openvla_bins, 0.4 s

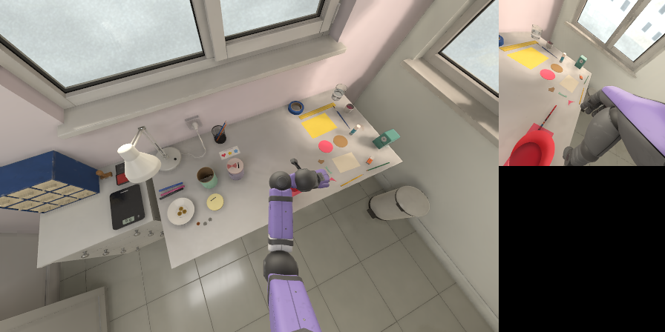R 283 64 758, 0 32 95, 94 -31 10, 74, tips 15 3 122, 21 93 122, 4 91 123, -12 92 120, -28 93 103. Base. Camera 968, 0 -40 -92

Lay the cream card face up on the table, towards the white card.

65 121 125 147 111 77 121 128 134 128 128 115 128 128 116 128 128 117 128 128 118 131 128 128 128
